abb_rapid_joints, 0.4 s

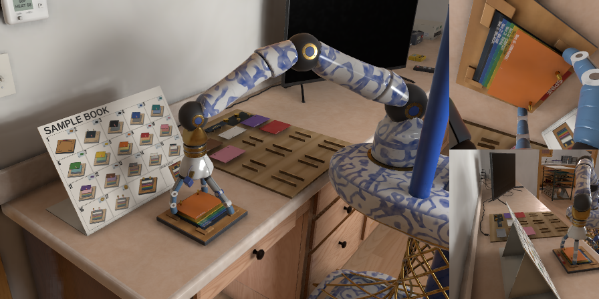R joints -43 58 20 65 -18 61 62, 408 476 806, -3 -1 -100, 100 1 -3, 142, tips 0 -112 126, 60 31 149, -62 32 149. Torso joints 479. Base. Camera -312 1235 1492, 57 -69 -45, -77 -64 1
MoveAbsJ [-42.7,57.9,20.3,65.3,-18.1,61.2,62.4], vmax, fine, tool0;
g_MoveTo 142.1;
Set_thumb [0.0,-111.7,126.2];
Set_index [60.5,31.1,149.0];
Set_middle [-62.4,32.3,149.1];
Set_torso [478.8];
Set_base [0.0,0.0,0.0];

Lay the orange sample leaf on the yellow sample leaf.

MoveAbsJ [-42.6,57.9,20.3,65.3,-18.1,61.2,62.4], vmax, fine, tool0;
g_MoveTo 138.0;
Set_thumb [0.0,-111.6,126.6];
Set_index [59.5,30.1,151.0];
Set_middle [-61.4,31.3,151.1];
